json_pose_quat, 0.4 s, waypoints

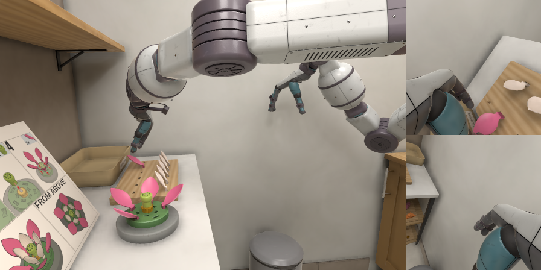R 684 -113 1022, 0 0 -100, 100 0 0, 119, tips 21 -14 152, 30 130 154, 6 130 155. L 987 436 907, 21 30 -93, -72 69 6, 33, tips 21 -21 153, 22 -95 155, 8 -54 93. Base. Camera 110 858 1151, 74 -64 -21, -66 -75 -2
{"right": {"position": [0.684, -0.113, 1.022], "rotation": [0.001, 0.707, 0.707, -0.001], "gripper": 0.119, "thumb": [0.021, -0.014, 0.152], "index": [0.030, 0.130, 0.154], "middle": [0.006, 0.130, 0.155]}, "left": {"position": [0.987, 0.436, 0.907], "rotation": [0.158, -0.383, 0.905, 0.100], "gripper": 0.033, "thumb": [0.021, -0.021, 0.153], "index": [0.022, -0.095, 0.155], "middle": [0.008, -0.054, 0.093]}, "base": [0.000, 0.000, 0.000]}

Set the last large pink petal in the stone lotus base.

{"right": {"rotation": [0.001, 0.707, 0.707, -0.003]}, "left": {"position": [0.992, 0.440, 0.858], "rotation": [0.165, -0.377, 0.906, 0.096], "thumb": [0.022, -0.021, 0.153], "index": [0.022, -0.094, 0.155], "middle": [0.008, -0.054, 0.092]}}
